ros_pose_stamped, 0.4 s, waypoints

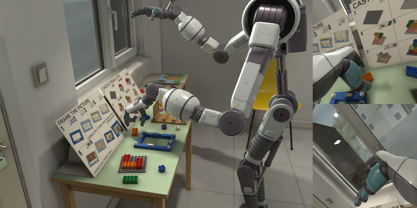R 822 -78 1348, 7 97 -21, 98 -3 19, 119, tips 21 -14 152, 30 130 154, 6 130 155. L 655 358 800, 11 -11 -99, -86 -50 -4, 39, tips 22 -17 153, 21 -98 154, 9 -54 93. Camera -134 1556 1510, 44 -81 -38, -89 -46 -3
right_pose: {position: {x: 0.8225, y: -0.0782, z: 1.3481}, orientation: {x: -0.514, y: -0.584, z: -0.500, w: 0.380}}
right_gripper: {position: 0.1190}
right_thumb: {thumb_x: 0.0213, thumb_y: -0.0136, thumb_z: 0.1519}
right_index: {index_x: 0.0299, index_y: 0.1296, index_z: 0.1536}
right_middle: {middle_x: 0.0058, middle_y: 0.1302, middle_z: 0.1545}
left_pose: {position: {x: 0.6552, y: 0.3583, z: 0.7998}, orientation: {x: 0.864, y: -0.498, z: 0.077, w: 0.021}}
left_gripper: {position: 0.0385}
left_thumb: {thumb_x: 0.0215, thumb_y: -0.0173, thumb_z: 0.1534}
left_index: {index_x: 0.0215, index_y: -0.0981, index_z: 0.1544}
left_middle: {middle_x: 0.0086, middle_y: -0.0543, middle_z: 0.0932}

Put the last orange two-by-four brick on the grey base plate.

right_pose: {position: {x: 0.8220, y: -0.0788, z: 1.3479}, orientation: {x: -0.514, y: -0.584, z: -0.500, w: 0.380}}
right_thumb: {thumb_x: 0.0212, thumb_y: -0.0135, thumb_z: 0.1519}
right_middle: {middle_x: 0.0057, middle_y: 0.1302, middle_z: 0.1545}
left_pose: {position: {x: 0.6565, y: 0.3578, z: 0.7887}, orientation: {x: 0.861, y: -0.502, z: 0.081, w: 0.025}}
left_gripper: {position: 0.0387}
left_thumb: {thumb_x: 0.0215, thumb_y: -0.0187, thumb_z: 0.1533}
left_index: {index_x: 0.0215, index_y: -0.0967, index_z: 0.1544}
left_middle: {middle_x: 0.0078, middle_y: -0.0543, middle_z: 0.0927}
